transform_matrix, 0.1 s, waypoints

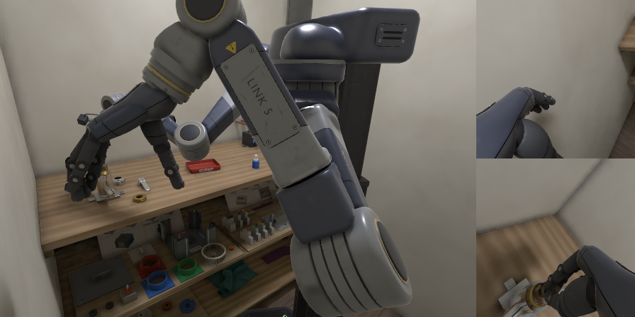R 640 -276 151, 0 0 -100, 80 -60 0, 1, tips 16 36 124, 24 49 125, 6 57 125, -10 40 60, -21 40 54. L 362 337 326, 0 0 -100, -100 0 0, 96, tips 15 12 123, 21 -106 124, 4 -106 125, -13 -107 122, -28 -104 102. Base. Camera 263 684 480, -12 -94 -33, -99 12 1
right matrix: 0.600 0.800 -0.004 0.640 0.800 -0.600 -0.003 -0.276 -0.005 -0.001 -1.000 0.151; gripper: 0.001; thumb: 0.016 0.036 0.124; index: 0.024 0.049 0.125; middle: 0.006 0.057 0.125; ring: -0.010 0.040 0.060; little: -0.021 0.040 0.054
left matrix: 0.000 -1.000 -0.003 0.362 -1.000 0.000 -0.002 0.337 0.002 0.003 -1.000 0.326; gripper: 0.096; thumb: 0.015 0.012 0.123; index: 0.021 -0.106 0.124; middle: 0.004 -0.106 0.125; ring: -0.013 -0.107 0.122; little: -0.028 -0.104 0.102
base: 0.000 0.000 0.000

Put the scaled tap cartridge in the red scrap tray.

right matrix: 0.602 0.799 -0.003 0.629 0.799 -0.602 0.000 -0.285 -0.002 -0.003 -1.000 0.191; gripper: 0.000; thumb: 0.017 0.051 0.119; index: 0.022 0.044 0.123; middle: 0.006 0.049 0.121; ring: -0.010 0.041 0.058; little: -0.021 0.041 0.052
left matrix: 0.000 -1.000 -0.002 0.361 -1.000 0.000 -0.001 0.337 0.001 0.002 -1.000 0.326
